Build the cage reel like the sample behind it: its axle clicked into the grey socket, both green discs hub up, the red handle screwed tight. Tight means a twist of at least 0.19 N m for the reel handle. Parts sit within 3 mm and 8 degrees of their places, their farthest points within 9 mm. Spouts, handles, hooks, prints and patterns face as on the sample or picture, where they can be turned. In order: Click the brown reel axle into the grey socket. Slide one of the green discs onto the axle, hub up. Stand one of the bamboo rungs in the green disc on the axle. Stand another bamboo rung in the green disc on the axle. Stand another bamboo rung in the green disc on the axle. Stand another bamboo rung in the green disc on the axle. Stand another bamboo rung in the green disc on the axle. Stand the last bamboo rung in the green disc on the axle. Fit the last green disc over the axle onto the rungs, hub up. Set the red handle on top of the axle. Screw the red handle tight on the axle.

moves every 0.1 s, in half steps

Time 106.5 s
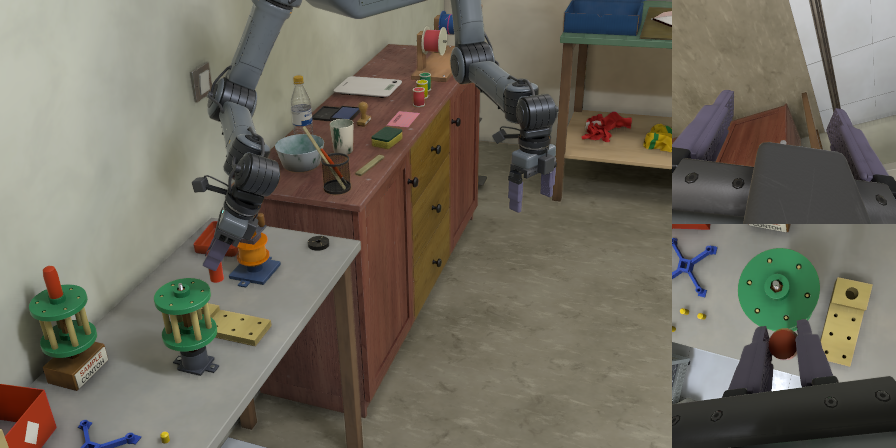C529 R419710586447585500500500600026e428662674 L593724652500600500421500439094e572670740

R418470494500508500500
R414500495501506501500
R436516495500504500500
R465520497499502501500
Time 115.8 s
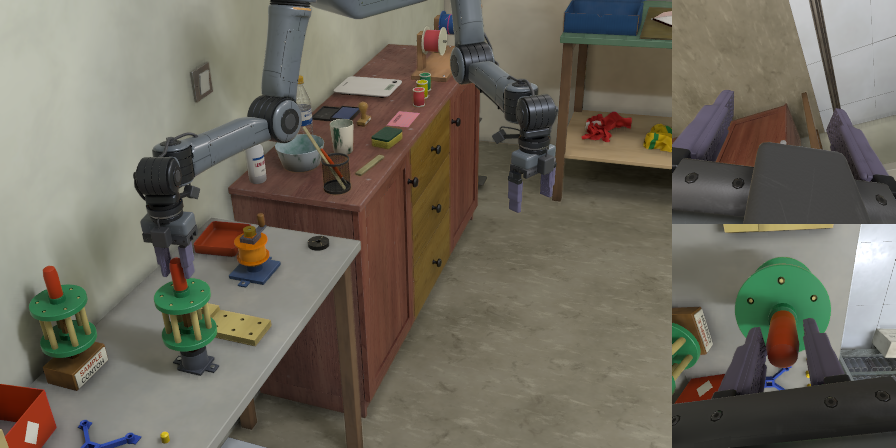C529 R404717585501600500599500486038e453667658 L593725652500600500421500439094e572670740

R500500500500384500500
R500500500500384500500
R500500500500384500500
R500500500500384500500
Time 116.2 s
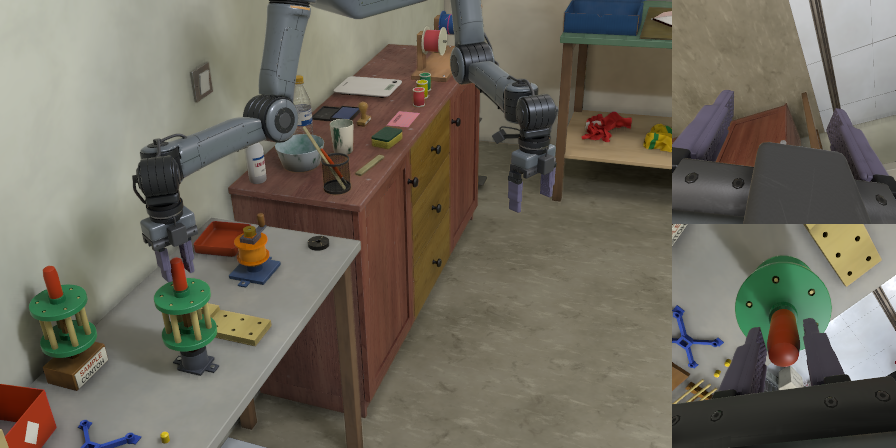C529 R404717585500600500573500569038e451665654 L593725652500600500421500439094e572670740

R500500500500386500500
R500500500499386499500e494492489
R500498500499384499500e500498497
R500500500500392500485e501500499
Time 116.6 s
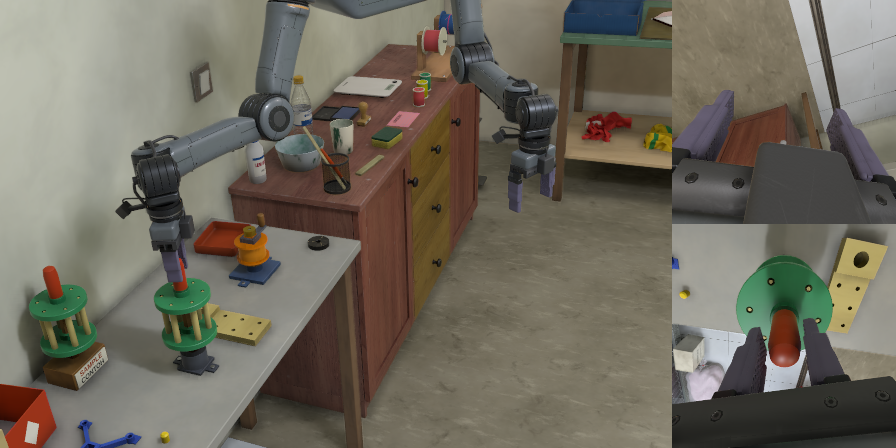C529 R404717585501600500504500600038e449663652 L593724651500600500421500439094e572670740

R500500500500432500500
hold
R500500500
hold
hold
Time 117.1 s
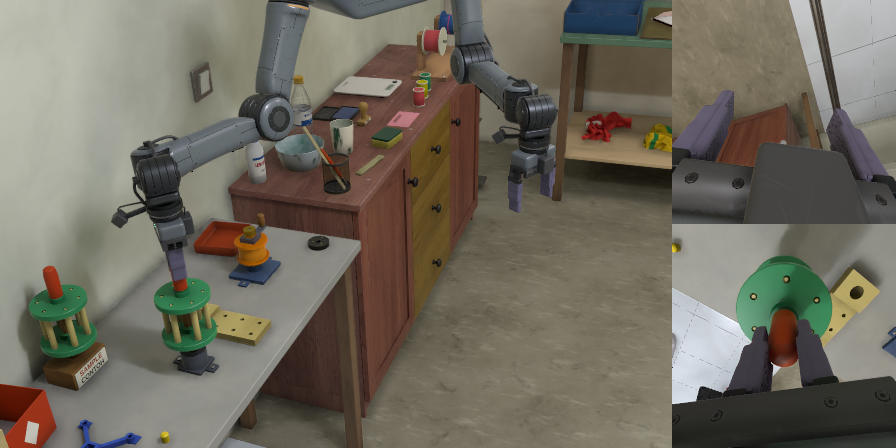C529 R404717585501600500464500593027e449663651 L593725652500600500421500439094e572670740

R500500500500500500495
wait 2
R500500500500550500500
R501500499500598500500
R501500499501614501500
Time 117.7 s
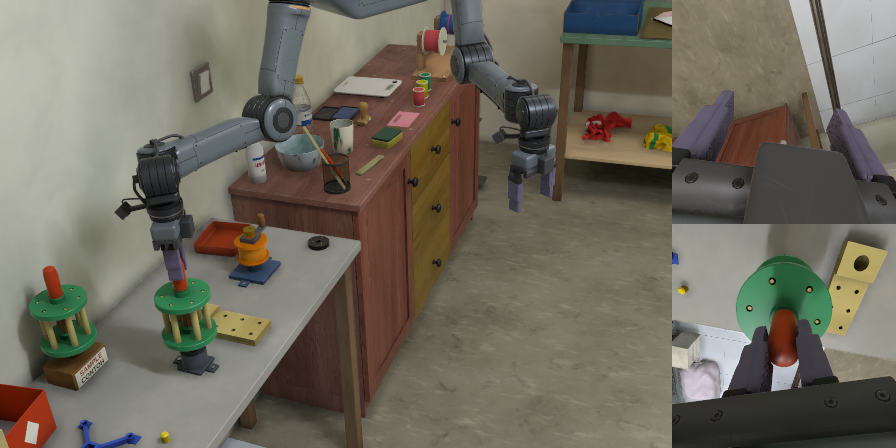C529 R404717585500600500511500599027e450664653 L593725652500600500421500439094e572670740

R500500500503614500500
R500500500501614499500
R500500500501610499500
R500500500501582499500
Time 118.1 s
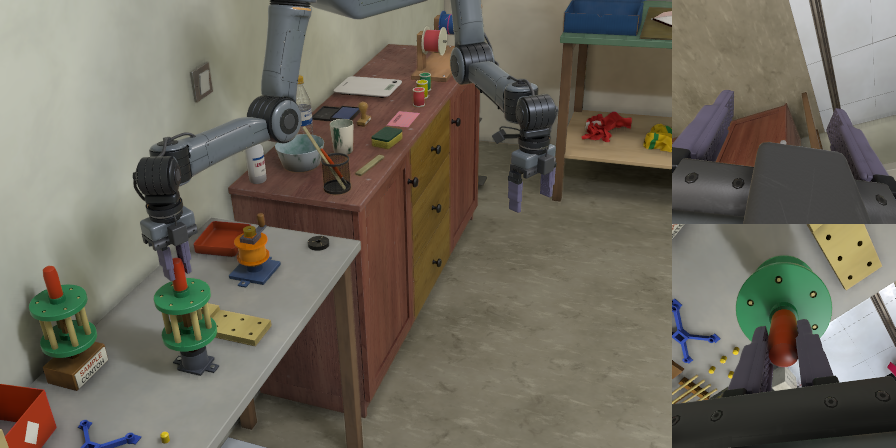C529 R404717585500600500576500564027e452667658 L593725652500600500421500439094e572670740

R503500500501552499500
R503500500501540499500
R501500501501538499500
R501500501501536499500
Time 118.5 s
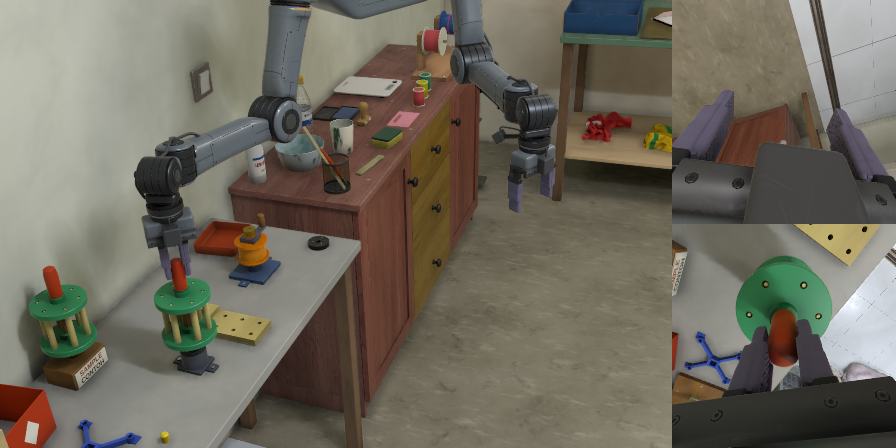C529 R404717585500600500595500530027e453667660 L593725652500600500421500439094e572670740

R501500499501542499500
R501500499501570499500
R501500501501594499500
R503500500501580499500
